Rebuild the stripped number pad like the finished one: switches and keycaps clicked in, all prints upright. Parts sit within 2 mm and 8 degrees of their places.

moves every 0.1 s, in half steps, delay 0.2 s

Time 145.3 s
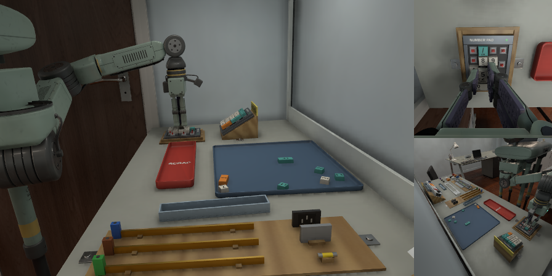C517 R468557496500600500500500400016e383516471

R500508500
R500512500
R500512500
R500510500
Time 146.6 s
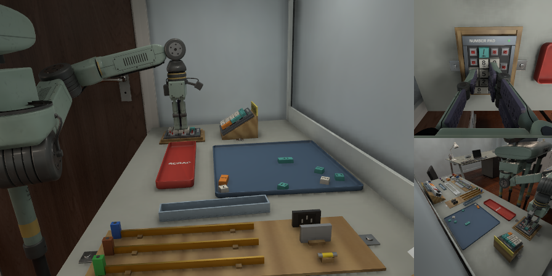C517 R469560496500600500500500400022e383517472

R500496500
R500498500500500500487
hold
hold
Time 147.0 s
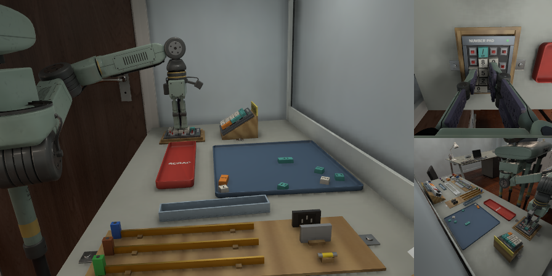C517 R469559496500600500500500400022e383517472

hold
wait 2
R500502500
R500510500
R500520500
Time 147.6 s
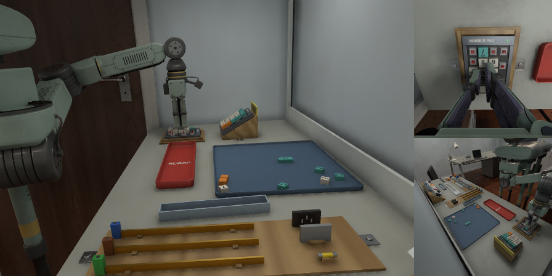C517 R469559496500600500500500400008e383517472

R500526500
R500534500
R502536500
hold
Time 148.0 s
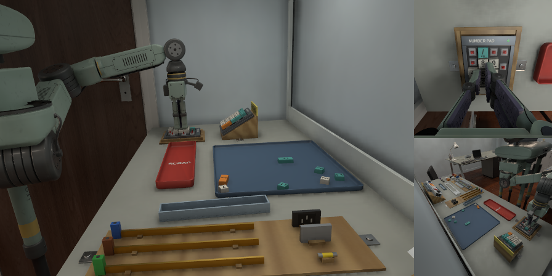C517 R469560496501600500500500400008e383518472

hold
R500512500
R502492500
R507484495
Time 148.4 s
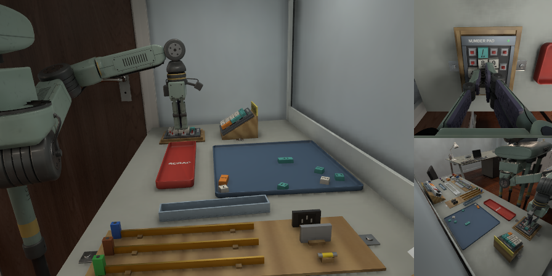C517 R469560496501600500500500400007e383518472

R514480483502502500517
R530484463502508500500
R545488442500512500500
R559492425500516500500
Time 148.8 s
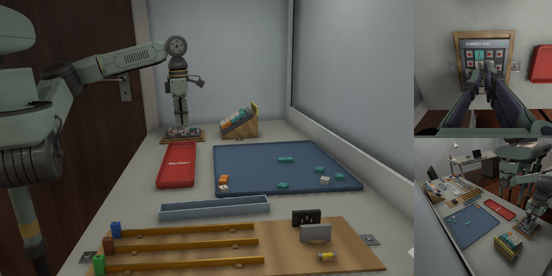C517 R471557493500600500499500400011e385516471

R566494420500516500500
R568498420500516500500
R570500420498516500500
R570500420498516500500
